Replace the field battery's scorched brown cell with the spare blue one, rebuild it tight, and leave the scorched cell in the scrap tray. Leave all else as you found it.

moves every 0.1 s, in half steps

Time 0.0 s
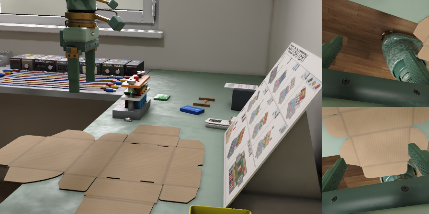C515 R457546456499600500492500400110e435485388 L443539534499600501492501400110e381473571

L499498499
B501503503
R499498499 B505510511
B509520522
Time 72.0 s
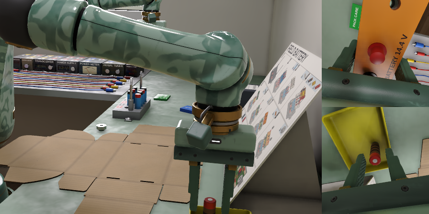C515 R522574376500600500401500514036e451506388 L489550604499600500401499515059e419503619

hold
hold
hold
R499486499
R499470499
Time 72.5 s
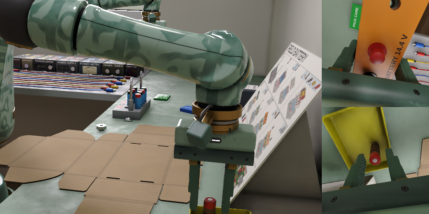C515 R522574376500600500401500514036e451506388 L489550604499600500401499515059e419503619

R499454499
R494442498
R480440490
R462446482
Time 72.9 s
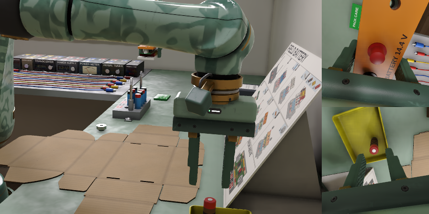C515 R520562375500600500401500514036e448503386 L489550604499600500401499515059e419503619

R440464471
R423482464
R411494459500500503500
R410498457
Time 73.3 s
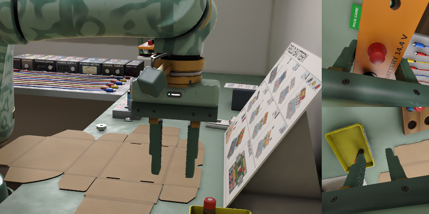C515 R505557368500600500401500514036e433507376 L489550603499600500401499515059e419503619

R411500459
R413502460e427548480
R427506465e440536487
R446514474e451518492
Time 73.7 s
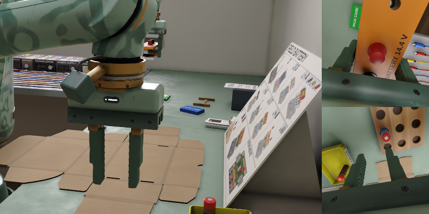C515 R487557360501600500401500514036e417516372 L489550603500600500401500515059e419503619

R466522484e470506495
R483524493e481500497
R494516498e493498499
Re500500500
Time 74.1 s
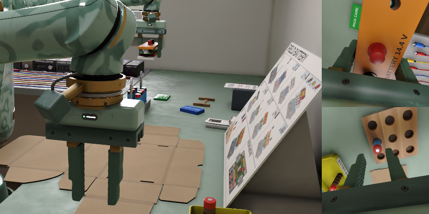C515 R482561357500600500401500514036e412517371 L489550604499600500401499515059e419503619

hold
hold
R496508504
R493520507
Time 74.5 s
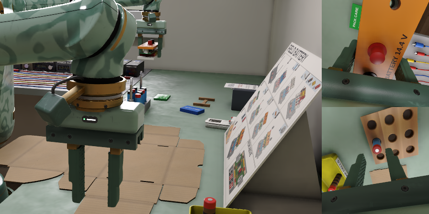C515 R482563358499600500401499514036e412517371 L489550604499600500401499515059e419503619

R495530506
R496536504
R497536503
R497530500
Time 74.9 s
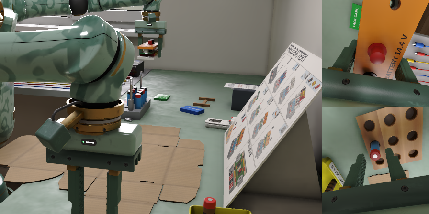C515 R482570359499600500401499514036e411519371 L489550604499600500401499515059e419503619

R499520499
R499510499500500497500
R499504501
hold
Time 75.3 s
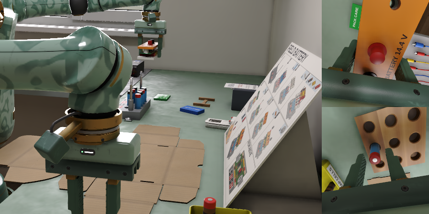C515 R482573359500600500401500514036e410520371 L489550604499600500401500515059e419503619

hold
hold
R499500499500500500464
hold
hold
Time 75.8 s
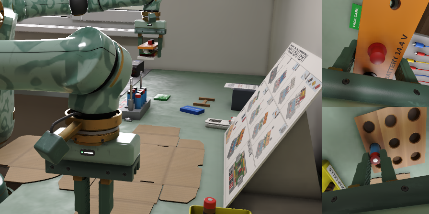C515 R482573359500600500401500514017e410520371 L489550604499600500401499515059e419503619

hold
R500490500
R500476500
R499462501
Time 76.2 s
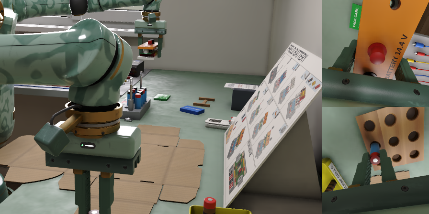C515 R482571359500600500401500514017e410519371 L489550604499600500401499515059e419503619

R497448500
R499430504e508488499
R500410516e511476499 Le500502500
R499404534e510460498 Le497496500
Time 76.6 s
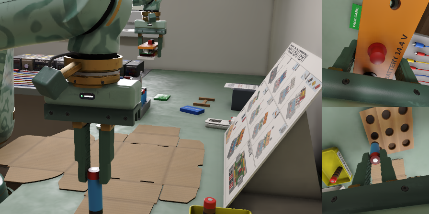C515 R481553361501600500401501514017e411516371 L489550603499600500401500515059e419504619

R496410558e507454498 Le497494500
R496426580e503460500
R497450597e511470502
R495470608e511482502
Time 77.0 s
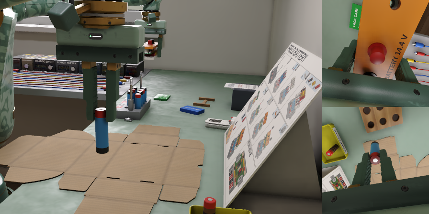C515 R481540376501600499401501514017e412507371 L489550604499600500401500515059e419503619

R494488612e519496503
R493494614503500500500
R493498614
R494500615
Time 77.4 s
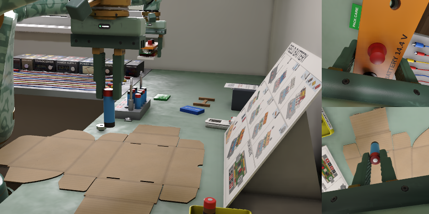C515 R480538400501600499401501514017e418507372 L489550604499600500401499515059e419503619

R494500615
R494500615
R493500614503500500500
R493498614
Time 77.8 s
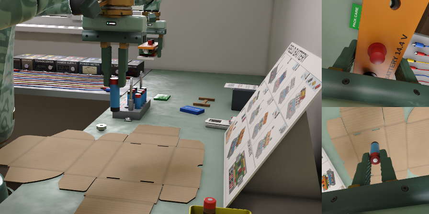C515 R479539425500600499401500514017e431506376 L489550604499600500401499515059e419503619

R494498615e582488540
R494500615e581482548
R493500614
R493498614
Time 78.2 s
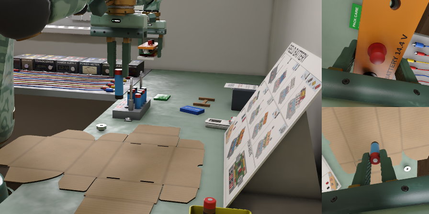C515 R478539452500600499401500514017e449503386 L489550604499600500401499515059e419503619

R494498615
R494500615
R493500614
R491500615
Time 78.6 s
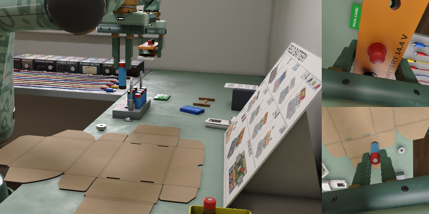C515 R477538474500600499401500514017e466502405 L489550604499600500401499515059e419503619

R493500617
R494498615
R494498612
R493500614
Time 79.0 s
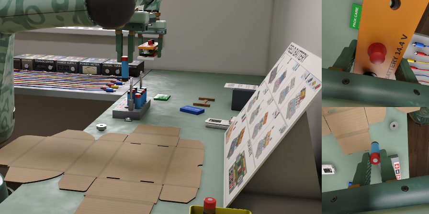C515 R476538501499600499401499514017e477501429 L489550604499600500401499515059e419503619

R493500614
R493500614
R494498615503500497500
R495502605e493504601
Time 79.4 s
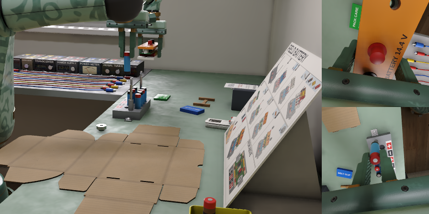C515 R475538523499600499401500514017e479499453 L489550604499600500401499515059e419503619

R494510591
R495530565
R497554537
R500562516
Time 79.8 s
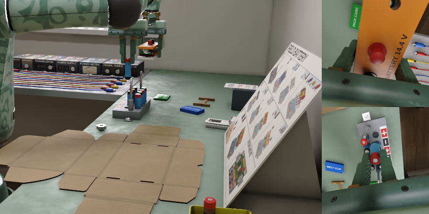C515 R475547538500600500401500514017e477503467 L489550604500600500401500515059e419503619

R500552506
R499532501
R499512499
hold
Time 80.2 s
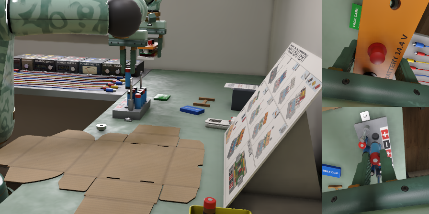C515 R475553538500600500401500514017e477508467 L489550604499600500401500515059e419503619

hold
hold
R497514497
R497532497
R499548499
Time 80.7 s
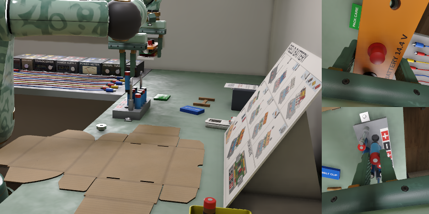C515 R475557538500600500401500514017e477511466 L489550604499600500401500515059e419503619

R499556499
R499548499
R499534499
R499524499
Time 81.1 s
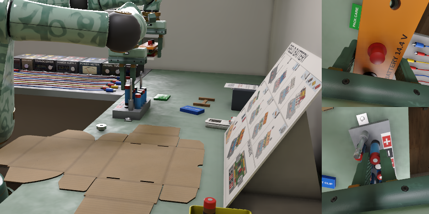C515 R475567538500600500401500514017e477517466 L489550604499600500401499515059e419503619

R497520500
R499516499e496520499
R499516499e496520499
R499516499e499514499
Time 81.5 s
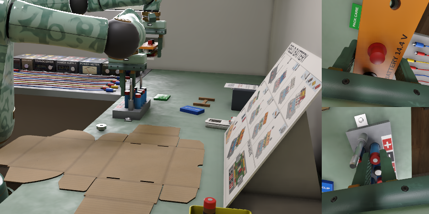C515 R475571538500600500401500514017e476521466 L489550604499600500401499515059e419503619

R497518500e499510501
R499518499
R497522497
hold
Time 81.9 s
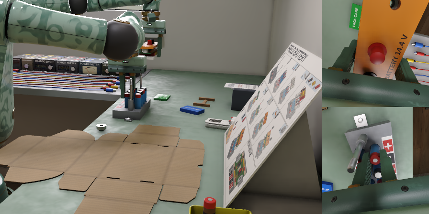C515 R475573538501600500401501514017e476521466 L489550603500600500401500515059e419503619

R499524499
hold
hold
R497518497
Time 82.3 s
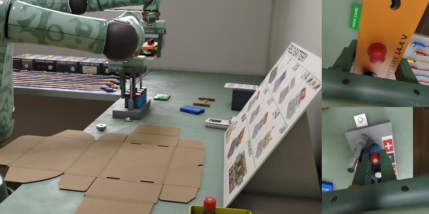C515 R475573538501600500401501514017e476521466 L489550603500600500401500515059e419503619

R497512497
R497506497
R497500497500500503510
R497500497500500503505
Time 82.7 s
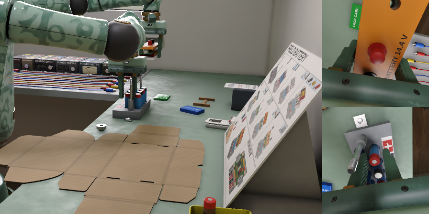C515 R475573538500600500401500514027e476521466 L489550604499600500401499515059e419503619

R499496499500500500500
R499484499
R497470500
R500454500
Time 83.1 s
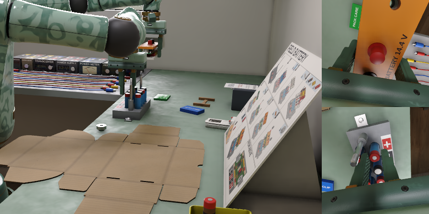C515 R474569538500600500401500514022e477519466 L489550604499600500401500515059e419503619

R500442500
R498430496500498500500
R495424490500494500522 L497498497
R490440478500488500500 L496498486
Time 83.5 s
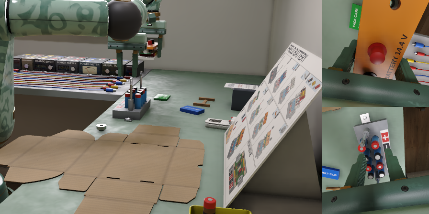C515 R474554537500600501401500511044e478510465 L489550603500600500401500514059e419503619

R486464464499480501500 L496498475
R483486450499472501500 L493496456
R479496442500468500500e508502448 L491496438
R476498439500464500500e507506444 L488498426
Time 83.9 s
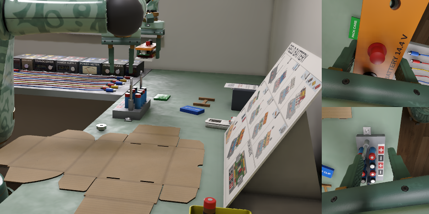C515 R471551527500600500400500493044e479507456 L488550595500600500401500514059e419502618

R478498438500462500500 L486498416
R478500438499464501500 L485496412
R476502436499464501500 L486498410
R476506436499464501500 L488498411
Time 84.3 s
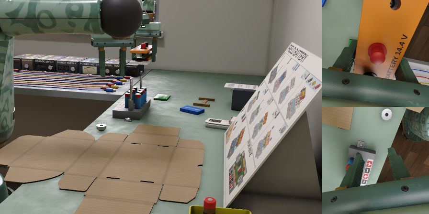C515 R465551512500600501408500462044e479506443 L485550574500600500401500514059e423500614

R476514439499464501500 L486498410
R478536446500468500500 L486498413
R482558454500474500500 L487498419
R490576469499482501500 L489500431
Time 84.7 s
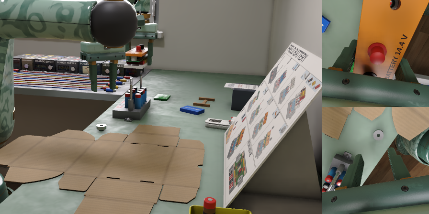C515 R461561501500600501418500443044e478510431 L482550555500600500401500515059e429498606

R493582483500490500500 L493504448
R495566493 L495516469
R497544497499494499500 L496526483
R500520500499472499500 L497526495
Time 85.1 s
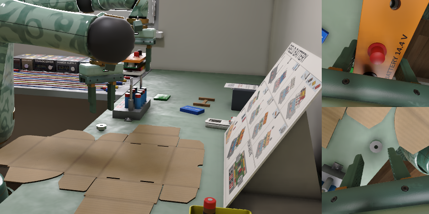C515 R461574500500600500423500437044e477517429 L481555549500600500401500515059e431500602

R499506501500448500500 L499522499
R499498499500436500500e500488500 L499518501
R499498499500438500500 L497516500
R500498500500462500500 L499508499
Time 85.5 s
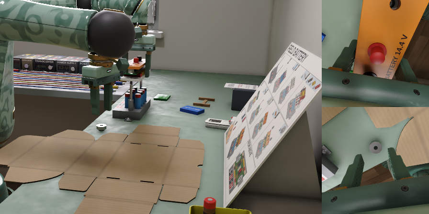C515 R461574500500600500457500410044e477515429 L481559549500600500401500515059e431503603

hold
L500498500
hold
hold
L497506500
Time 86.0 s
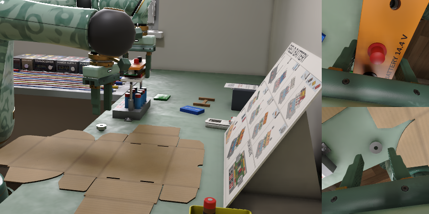C515 R461574500500600500459500409044e477514430 L481559549500600500401500515059e432503603

L499514499
L499518499
L499518499
L499516501
